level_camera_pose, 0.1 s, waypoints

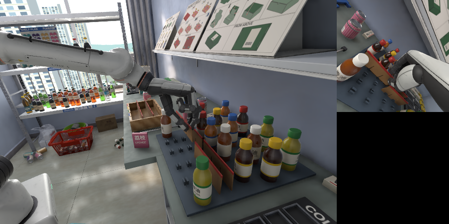R 47 267 505, 30 93 -23, 92 -21 32, 0, tips 21 56 176, 34 75 177, 9 75 177, -14 58 81, -31 59 74. Base. Camera 1219, -3 39 92, 100 8 0
R512567376530593477592479532000t500500500i500500500m500500500r500500500l500500500 B500500500

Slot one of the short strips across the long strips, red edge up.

R511557378529593477592479532000t502520492i498491497m499490495r500501498l500500498
